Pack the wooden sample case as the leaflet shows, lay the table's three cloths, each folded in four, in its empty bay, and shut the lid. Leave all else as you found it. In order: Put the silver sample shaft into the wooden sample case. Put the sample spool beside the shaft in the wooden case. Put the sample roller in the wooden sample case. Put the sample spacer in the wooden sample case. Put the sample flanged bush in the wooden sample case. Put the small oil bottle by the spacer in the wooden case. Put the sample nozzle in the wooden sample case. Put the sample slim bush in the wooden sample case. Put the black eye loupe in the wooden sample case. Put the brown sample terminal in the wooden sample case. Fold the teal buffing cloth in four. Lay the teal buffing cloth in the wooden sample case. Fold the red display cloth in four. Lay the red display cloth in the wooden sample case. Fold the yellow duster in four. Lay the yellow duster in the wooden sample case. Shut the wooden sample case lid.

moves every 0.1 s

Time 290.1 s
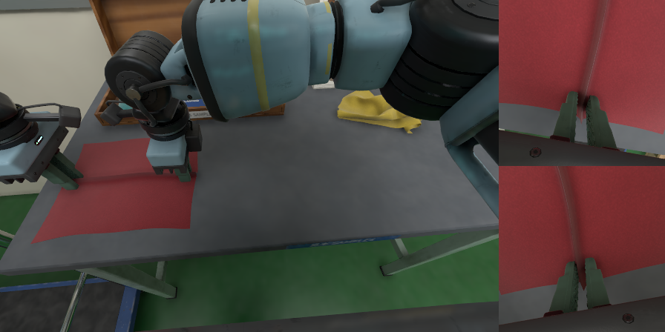C553 R470590310497600500493500600011e546523298 L414590306503600500507500400013e364530247 E496553

R500503500500500500497 L500502500500500500496
hold
L500502500500500500497
hold
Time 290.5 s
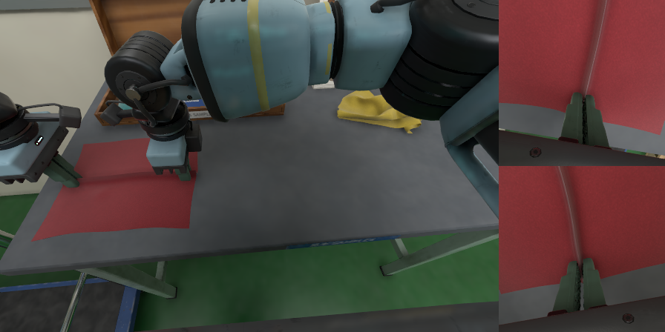C553 R470590310497600500493500600006e546523298 L414590306502600501507500400002e364530247 E496553

L500502500500500499506
hold
L500502500499500500500
R500502500500500500495 L500503500499500500495
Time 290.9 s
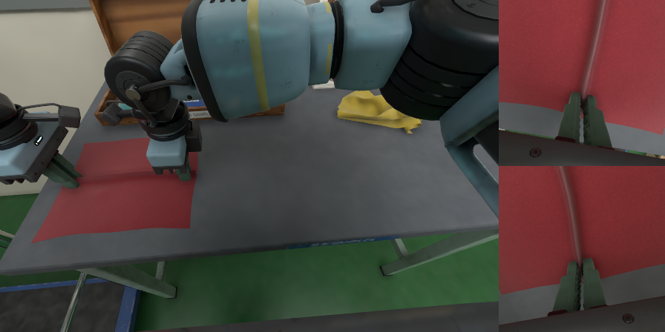C553 R470590310497600500493500600006e546523298 L414590307503600501507500400006e364530247 E496553

hold
hold
hold
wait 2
R500500502 L499500501500500500500
